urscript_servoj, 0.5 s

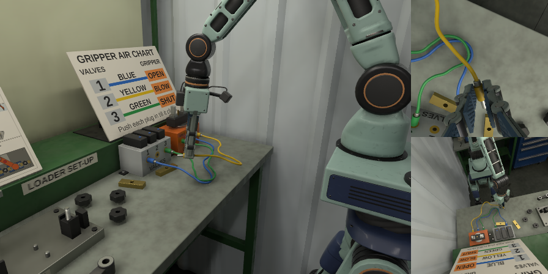R joints -1 24 15 117 -6 34 -19, 465 120 116, 9 7 -99, -62 78 0, 14. Torso joints 430. Camera 29 751 443, 49 -80 -35, -85 -52 1
servoj([-0.0128, 0.4182, 0.2656, 2.0438, -0.1041, 0.5927, -0.3392])
rq_move(230)
set_torso([0.430])

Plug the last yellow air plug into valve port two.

servoj([-0.1437, 0.5660, 0.0479, 1.8347, -0.0652, 0.6320, 0.1741])
rq_move(255)
